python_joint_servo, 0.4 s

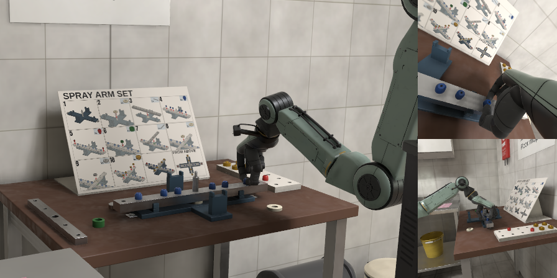R joints -30 7 110 -15 -83 22, 557 234 39, 1 1 -100, 100 9 1, 4, tips 22 39 127, 24 70 129, 8 54 75, -14 52 68. Torso joints 679. Base. Camera -1057 664 487, 96 -19 -19, -19 -98 3
arm.servo_j([-0.518, 0.125, 1.920, -0.254, -1.441, 0.385])
arm.gripper.move(0.004)
arm.move_thumb(0.022, 0.039, 0.127)
arm.move_index(0.024, 0.070, 0.129)
arm.move_middle(0.008, 0.054, 0.075)
arm.move_ring(-0.014, 0.052, 0.068)
torso.move(0.679)
base.move(0.000, 0.000, 0.000)

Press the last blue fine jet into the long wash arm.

arm.servo_j([-0.518, 0.131, 1.939, -0.254, -1.472, 0.376])
arm.gripper.move(0.000)
arm.move_thumb(0.024, 0.055, 0.120)
arm.move_index(0.027, 0.054, 0.121)
arm.move_middle(0.008, 0.054, 0.076)
arm.move_ring(-0.013, 0.052, 0.068)
